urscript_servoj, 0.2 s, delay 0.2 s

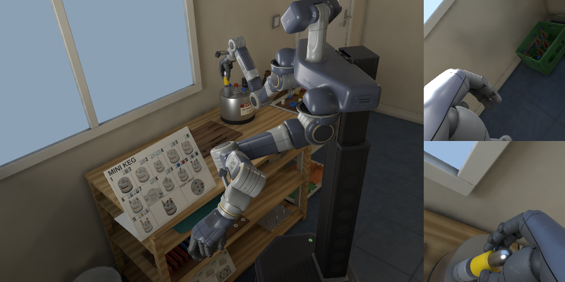R joints 72 54 -8 86 7 -102 3, 306 -684 283, 0 0 -100, 43 -90 0, 21, tips 15 27 124, 25 62 125, 6 64 126, -10 43 56, -22 41 51. L joints 3 73 69 97 -39 -99 -64, 445 501 258, 0 0 -100, -95 -33 0, 45, tips 15 -17 124, 24 -76 126, 7 -77 125, -10 -40 66, -21 -40 60. Torso joints 601. Base. Camera 406 1125 979, 1 -85 -52, -100 4 -8
servoj([1.2584, 0.9512, -0.1351, 1.4925, 0.1230, -1.7873, 0.0485]) # right
rq_move(200) # right
set_thumb([0.015, 0.027, 0.124]) # right
set_index([0.025, 0.062, 0.125]) # right
set_middle([0.006, 0.064, 0.126]) # right
set_ring([-0.010, 0.043, 0.056]) # right
set_little([-0.022, 0.041, 0.051]) # right
servoj([0.0485, 1.2767, 1.2022, 1.6899, -0.6736, -1.7231, -1.1247]) # left
rq_move(137) # left
set_thumb([0.015, -0.017, 0.124]) # left
set_index([0.024, -0.076, 0.126]) # left
set_middle([0.007, -0.077, 0.125]) # left
set_ring([-0.010, -0.040, 0.066]) # left
set_little([-0.021, -0.040, 0.060]) # left
set_torso([0.601])
set_base([0.000, 0.000, 0.0000])

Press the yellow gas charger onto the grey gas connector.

servoj([1.2586, 0.9072, -0.1379, 1.5050, 0.1157, -1.7483, 0.0470]) # right
rq_move(240) # right
set_thumb([0.017, 0.060, 0.111]) # right
set_index([0.021, 0.045, 0.118]) # right
set_middle([0.005, 0.047, 0.118]) # right
set_ring([-0.011, 0.043, 0.056]) # right
set_little([-0.021, 0.041, 0.051]) # right
servoj([0.0472, 1.2765, 1.2018, 1.6901, -0.6741, -1.7226, -1.1237]) # left
set_ring([-0.010, -0.041, 0.065]) # left
set_base([0.000, 0.000, -0.0001])
